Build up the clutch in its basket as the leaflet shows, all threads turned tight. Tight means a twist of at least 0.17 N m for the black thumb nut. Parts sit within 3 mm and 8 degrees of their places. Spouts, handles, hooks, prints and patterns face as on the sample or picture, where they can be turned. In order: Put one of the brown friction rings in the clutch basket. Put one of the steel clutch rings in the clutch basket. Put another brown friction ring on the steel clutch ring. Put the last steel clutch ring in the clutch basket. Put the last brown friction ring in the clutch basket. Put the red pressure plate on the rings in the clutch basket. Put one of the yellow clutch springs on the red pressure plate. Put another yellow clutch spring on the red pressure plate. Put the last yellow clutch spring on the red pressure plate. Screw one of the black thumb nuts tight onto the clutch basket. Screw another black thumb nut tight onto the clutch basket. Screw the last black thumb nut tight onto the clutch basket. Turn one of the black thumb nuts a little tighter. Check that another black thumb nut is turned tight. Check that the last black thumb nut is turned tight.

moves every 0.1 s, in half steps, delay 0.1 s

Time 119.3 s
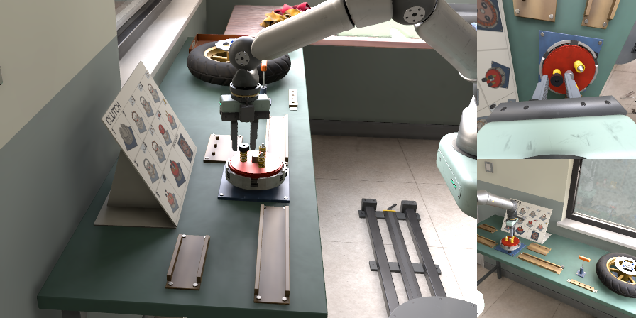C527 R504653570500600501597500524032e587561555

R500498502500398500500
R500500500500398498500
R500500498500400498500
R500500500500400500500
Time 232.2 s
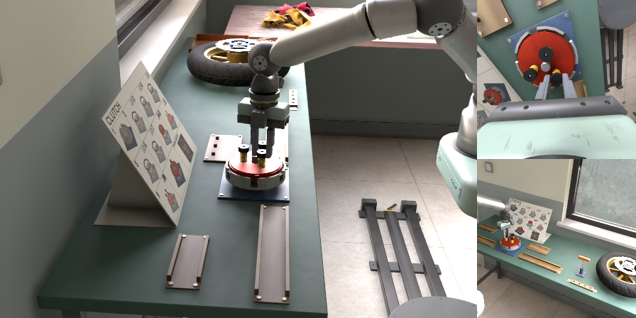C527 R515654562500600500591500458024e596563538

R500500502502608500500
R500500502502606500500
R500500502502606500500
R500500502500608500500e499532476
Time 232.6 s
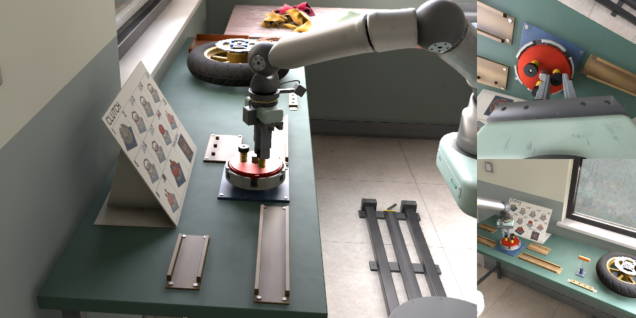C527 R515654562500600500531500405023e596569531

R500500502500584500500
R500500502502538500500
hold
hold
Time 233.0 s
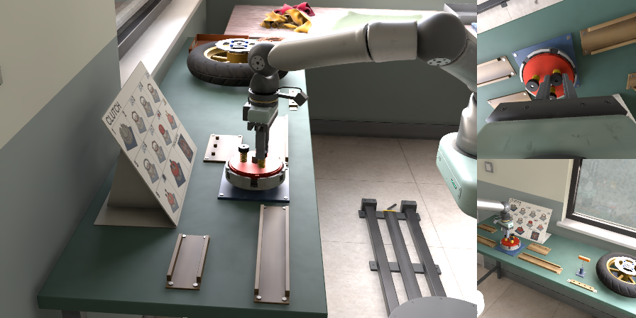C527 R515654562500600500473500404023e595574528

R500500502500500500510
R500500502500500500509
hold
hold
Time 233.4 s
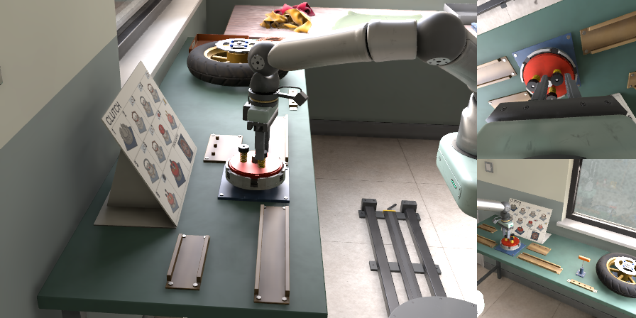C527 R515654563500600499472499404033e595573528

R500500498502492500500
R500500498502456500500
R500500500500416500500
R500498502498398500500e501474522
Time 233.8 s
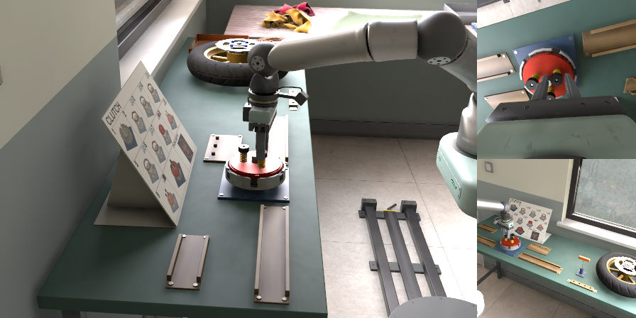C527 R515654562500600501487501401032e596572528

R500500500500396500500
R502500498500396500500
R500498500500394500500
R500500500500394500500
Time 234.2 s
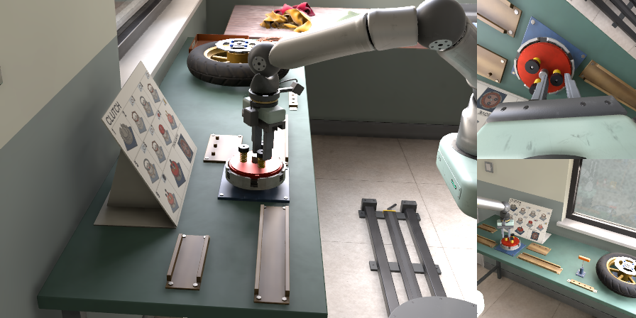C527 R515654562500600500562500421032e596566534

R500500500500396500500e497478525
R500500500500396500500
R500500500500396498500
R500500500500394498500
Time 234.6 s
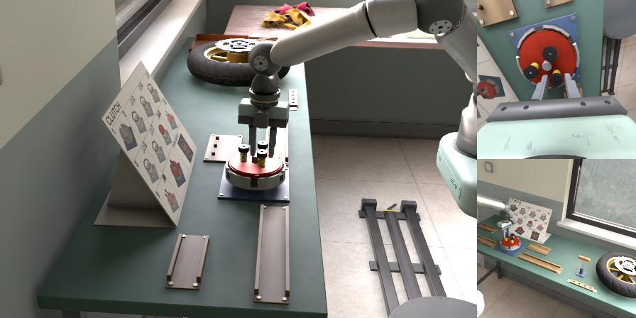C527 R515654562499600500600501491032e596561540

R500500500500396500500e498482529
R500500500500396500500
R500500500500396500500
R500498502500396500500
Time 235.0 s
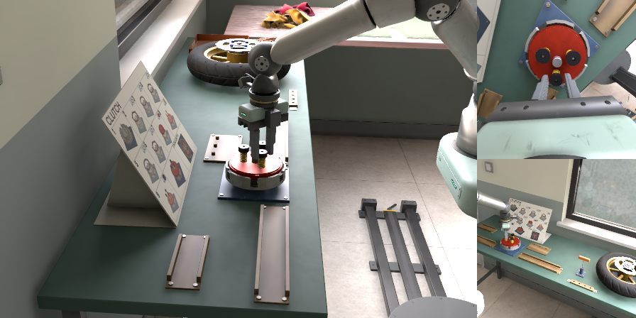C527 R515654562500600500575500566032e595556547

R500498500500394500500e498486529
R500500500500394500500
R500500500500396498500
R500500500500396498500
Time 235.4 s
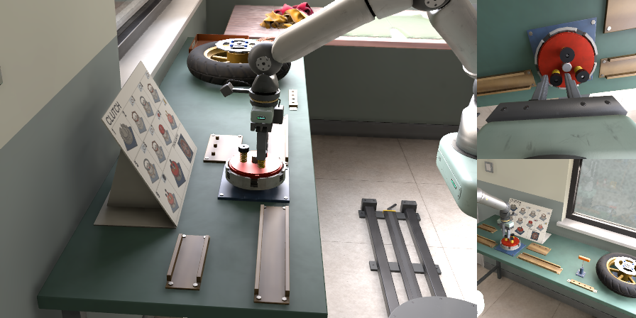C527 R515654562500600500503500600032e595553554

R500502500500396500500
R500500500500396500500e497490527
R500500500500396500500
R500500498500394500500
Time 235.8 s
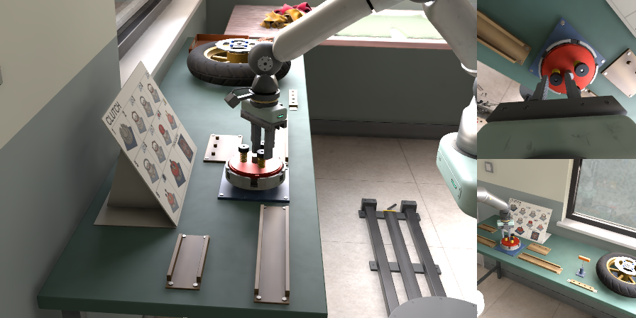C527 R515654563500600500430500572032e593551561

R500500500500402500500
R500500500500440500500
hold
hold
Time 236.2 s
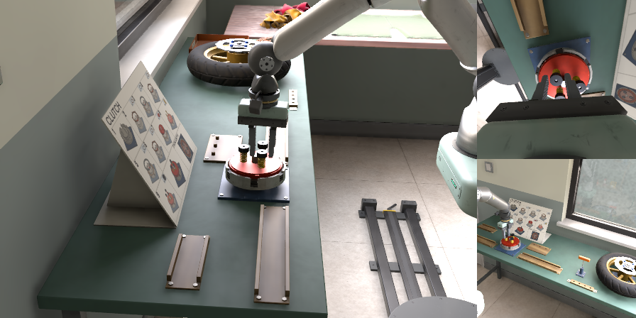C527 R515654562500600500401500513032e593549567

R500500500500500500481
hold
R500500500
hold
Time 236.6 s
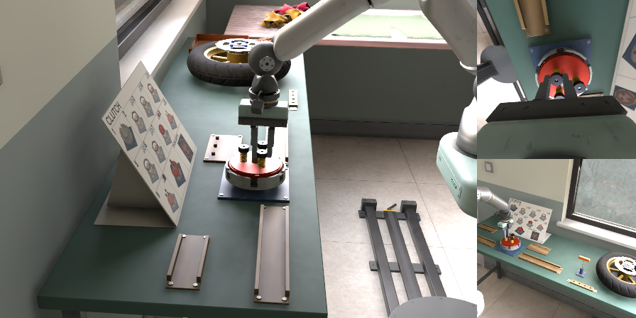C527 R515654562500600500401500512024e593549567

R500500500500508500500
R500500500500544500500
R500500500500582500500e504506471
R500500500500598500500
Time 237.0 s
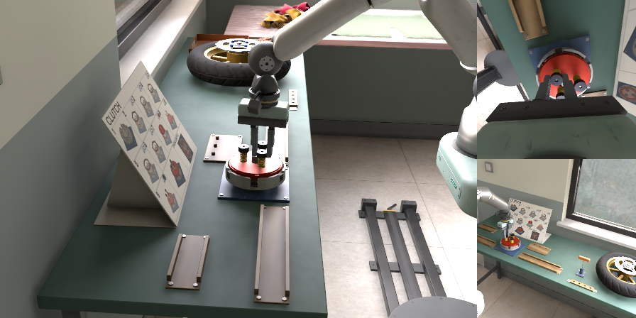C527 R515654562500600500404500527024e593549566

R500500500500600500500
R500500500500600500500
R498500500500600500500e504510467
R498500500500600500500
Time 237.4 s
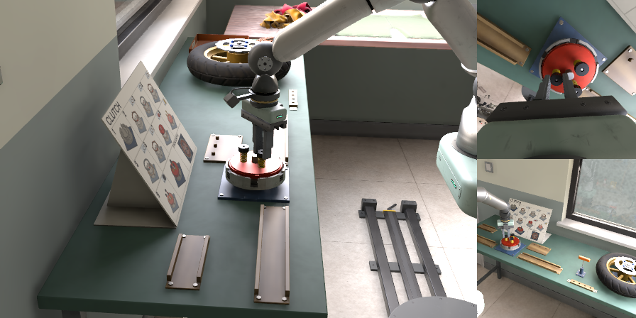C527 R515654562500600500449500586024e594551560

R498500500500600500500
R498500502500600502500
R498500502500600502500e505514465
R498500502500602500500
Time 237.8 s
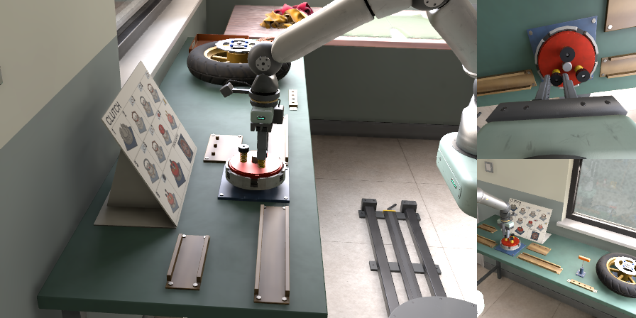C527 R515654562500600500524500597024e594553553

R498500502502602500500
R498500502502600500500
R498500502502600500500
R498500502502600500500e504522467
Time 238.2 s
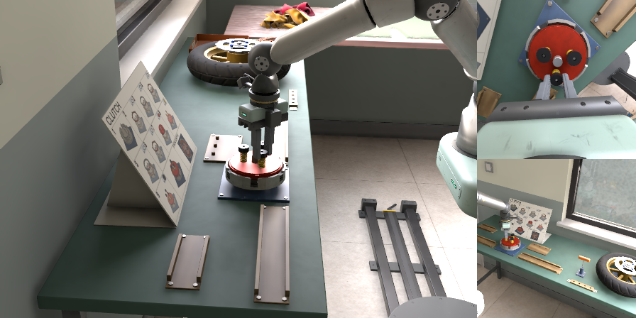C527 R515654562500600500585500552024e595557546

R500500502500600500500
R500500502500600500500
R500500502502602500500e502526467
R500500502502602500500
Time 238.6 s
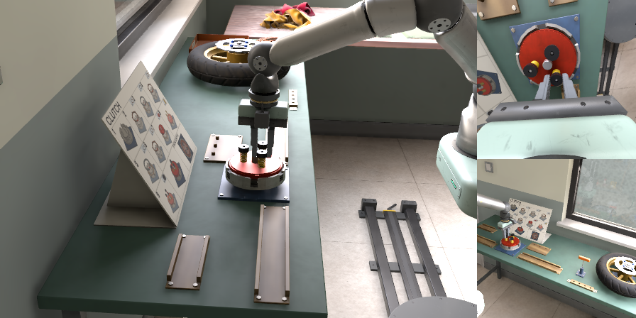C527 R515654562500600499598500478024e595561539

R500500502502600500500
R500500502502600500500
R500500502500602500500e502528471
R500500502500602502500
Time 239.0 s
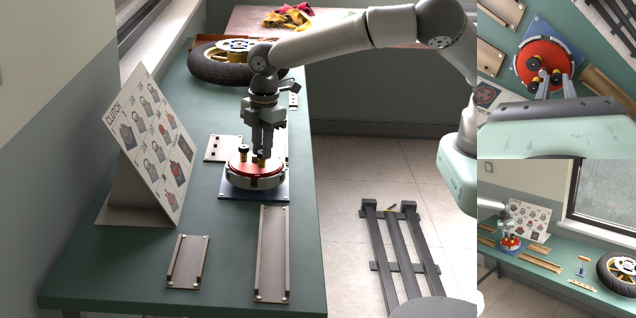C527 R515654562500600500554500416024e595567533

R500500502502600500500
R500500502502584500500
R500500502500562500500
R502500502500534500500
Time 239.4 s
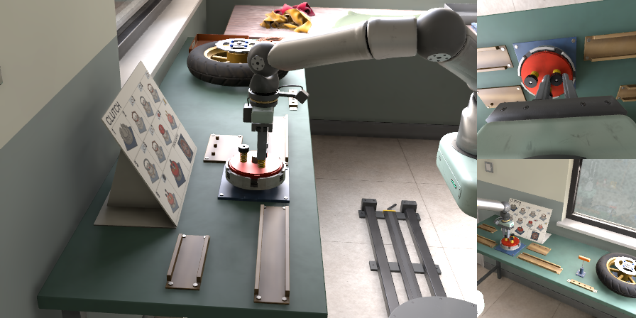C527 R515654562500600500486500401024e595572529

hold
hold
R500500502500502500510
R500500502500502500508
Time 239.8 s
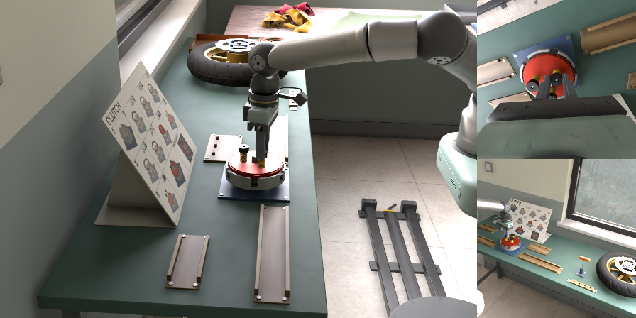C527 R515654562500600500472500404024e596573528

hold
hold
hold
R500494498500490500500e502502498
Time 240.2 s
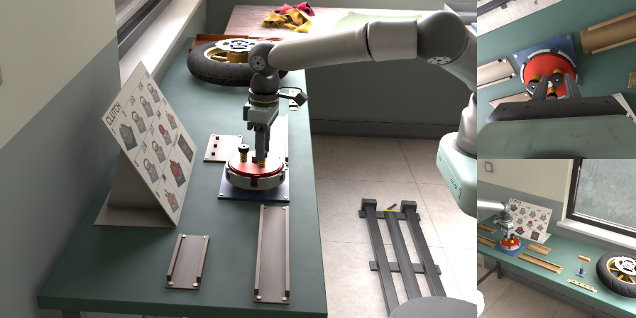C527 R515654563500600500472500404034e595573528

R500488500500478500500
R498484500500458500500
R496480503500436500500
R491484507500416500500
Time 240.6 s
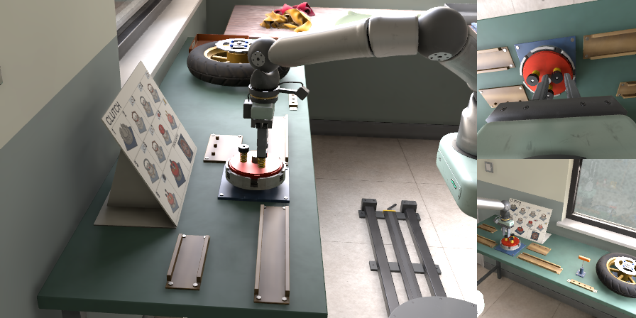C527 R515651563500600500496500400032e596571529

R483490510500402500500e488482530
R481494513500398500500e486486530
R483498510500398500500
R483498510500398500500
